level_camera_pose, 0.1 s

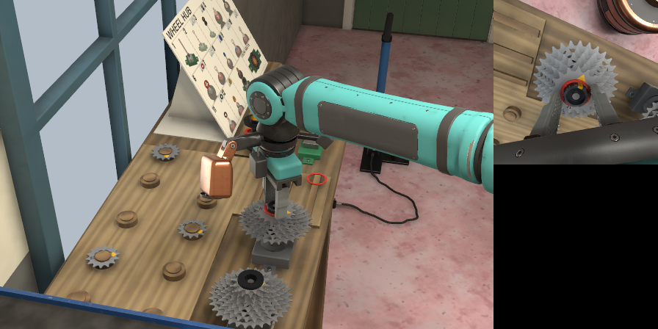R 50 785 1008, 0 100 0, 37 0 -93, 42. Base. Camera 896, 0 57 82, 100 0 0
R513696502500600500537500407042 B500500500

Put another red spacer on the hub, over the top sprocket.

R512697502500600500537500407029
